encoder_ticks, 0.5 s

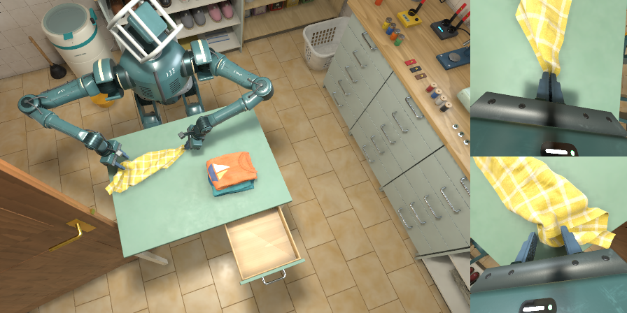R joints 103 81 -111 132 -90 65 -16, 349 -256 860, 14 28 -95, 91 -41 1, 48. L joints 97 43 -116 127 -92 41 -14, 330 47 829, -3 -50 -87, -100 7 -1, 2. Torso joints 316. Base. Camera 1015 108 2184, -39 10 -92, 26 97 0
3220,2968,780,3549,1026,2783,1863,48,3153,2541,734,3495,1006,2514,1890,2,316,0,0,2048

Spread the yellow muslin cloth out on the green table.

3194,2961,768,3542,1000,2756,1864,44,3153,2541,734,3495,1006,2514,1890,5,316,0,0,2048
